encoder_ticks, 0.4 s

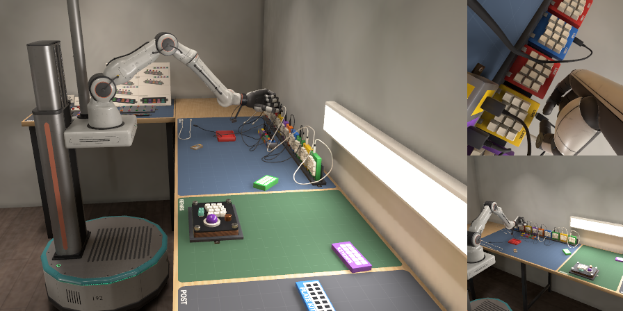R joints -14 52 86 34 -49 -85, 930 102 127, 78 -60 -17, 61 79 1, 2, tips 21 49 156, 26 81 156, 9 64 89, -14 61 79, -32 59 72. Torso joints 498. Base. Camera 420 -1954 659, 12 93 -35, 99 -12 1
1890,2642,3025,2430,1486,1086,2,21,49,156,26,81,156,9,64,89,-14,61,79,-32,59,72,498,0,0,2048

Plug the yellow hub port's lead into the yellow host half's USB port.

1890,2632,3026,2431,1495,1079,4,21,48,156,26,83,156,9,64,89,-14,62,79,-31,59,72,498,0,0,2048
